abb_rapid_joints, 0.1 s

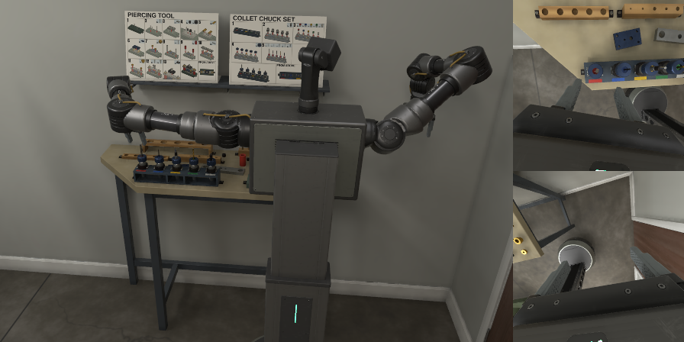R joints -33 131 31 111 -68 28 139, 453 -442 289, 0 0 -100, 0 -100 0, 110. L joints 114 87 -105 73 -82 8 -119, 421 711 202, 32 -9 -94, -26 -97 0, 60. Torso joints 839. Base. Camera -1379 35 1032, 88 8 -46, 10 -100 1
T_ROB_R: MoveAbsJ [-32.7,130.8,30.7,111.2,-68.3,27.5,138.7], vmax, fine, tool0;
T_ROB_R: g_MoveTo 110.0;
T_ROB_L: MoveAbsJ [114.0,87.0,-104.9,72.6,-82.3,7.9,-118.6], vmax, fine, tool0;
T_ROB_L: g_MoveTo 60.2;
Set_torso [839.3];
Set_base [0.0,0.0,0.0];

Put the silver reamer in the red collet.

T_ROB_R: MoveAbsJ [-32.5,130.8,30.5,111.2,-68.2,27.6,138.7], vmax, fine, tool0;
T_ROB_L: MoveAbsJ [136.9,85.3,-128.6,73.4,-84.3,8.4,-117.1], vmax, fine, tool0;
Set_torso [838.5];
Set_base [0.2,0.0,0.0];
